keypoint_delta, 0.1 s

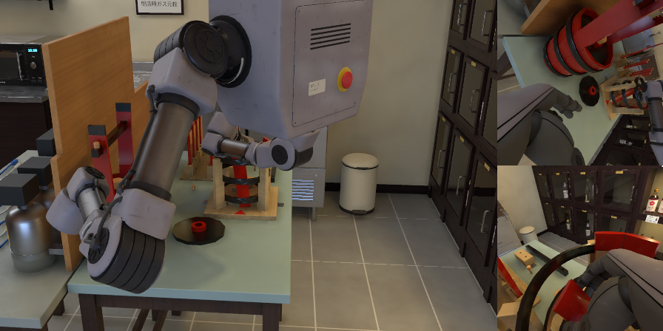R -36 641 1717, -26 80 54, 95 9 31, 38, tips 15 20 124, 23 73 125, 5 74 125, -12 42 56, -28 39 51. L -229 543 1108, 87 8 49, 41 -67 -62, 96, tips 15 12 123, 26 -105 124, 5 -106 125, -16 -106 122, -40 -102 103. Base. Camera 795, 0 37 93, 100 0 0

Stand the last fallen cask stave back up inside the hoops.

R503494493511492516484489507t503528492i499485496m500485495r500500500l500500500 L500500500t500500500i500500500m500500500 B500500500
